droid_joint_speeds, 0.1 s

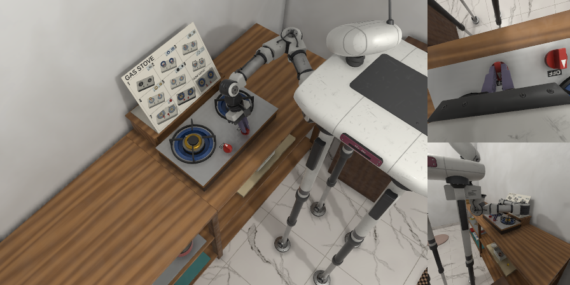R joints 39 93 -92 132 115 -87 87, 469 160 910, -40 -2 -92, -9 100 1, 12. Torso joints 636. Base. Camera -152 835 2263, 42 -33 -85, -69 -72 -6

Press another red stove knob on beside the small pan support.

[-0.01, 0.01, 0.01, 0.00, 0.01, 0.00, 0.01, 1.00, -0.002, 0.000, 0.000, 0.00]
